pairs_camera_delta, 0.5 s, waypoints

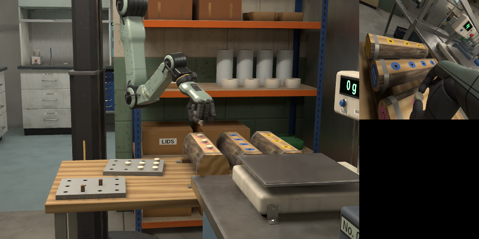R 81 19 1778, -2 98 18, 71 14 -69, 8, tips 22 36 128, 24 73 130, 8 53 78, -13 50 69. Base. Camera 1302, 1 -98 -18

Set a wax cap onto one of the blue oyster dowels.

position x=+113 y=+8 z=+13 rotation rx=+0.0 ry=-0.5 rz=-0.2 grip=-4 thumb thumb_x=+0 thumb_y=+3 thumb_z=-1 index index_x=+0 index_y=-3 index_z=-1 middle middle_x=+0 middle_y=+0 middle_z=+0 ring ring_x=+0 ring_y=+0 ring_z=+0 | base forward=+0 left=+0 turn_left=+0.0
